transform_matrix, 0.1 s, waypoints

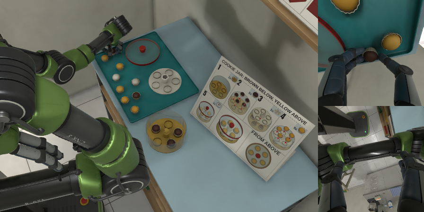R 276 -196 1496, 0 0 -100, 100 0 0, 126, tips 0 -75 146, 12 74 147, -12 74 147. L 434 660 849, 3 28 -96, -99 12 0, 30, tips 0 24 145, 12 -23 146, -12 -24 147. Base. Camera 501 -460 2037, 8 54 -84, 99 -17 -2
right matrix: 0.000 1.000 -0.004 0.276 1.000 0.000 -0.001 -0.196 -0.001 -0.004 -1.000 1.496; gripper: 0.126; thumb: 0.000 -0.075 0.146; index: 0.012 0.074 0.147; middle: -0.012 0.074 0.147
left matrix: -0.118 -0.993 0.032 0.434 -0.953 0.122 0.278 0.660 -0.280 0.002 -0.960 0.849; gripper: 0.030; thumb: 0.000 0.024 0.145; index: 0.012 -0.023 0.146; middle: -0.012 -0.024 0.147
base: 0.000 0.000 0.000

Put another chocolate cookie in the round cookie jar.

right matrix: 0.000 1.000 -0.002 0.276 1.000 0.000 0.000 -0.196 0.000 -0.002 -1.000 1.496
left matrix: 0.012 -0.997 0.083 0.472 -0.949 0.014 0.314 0.643 -0.314 -0.082 -0.946 0.879; gripper: 0.015; thumb: 0.000 0.018 0.144; index: 0.012 -0.019 0.146; middle: -0.012 -0.018 0.145
base: 0.000 -0.001 0.000
